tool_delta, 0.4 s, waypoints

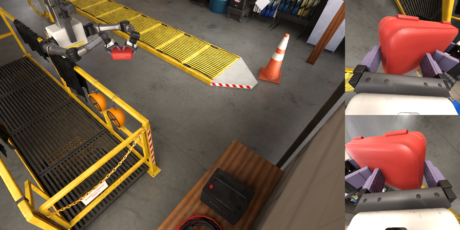R -574 1144 1836, 48 88 0, -88 48 0, 94. L -439 1142 1836, -48 88 -1, -88 -48 0, 94. Base. Camera 1363, 0 76 65, 100 1 0

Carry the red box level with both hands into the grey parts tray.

R485497501503510518500 L508508504497490518499 B500500500
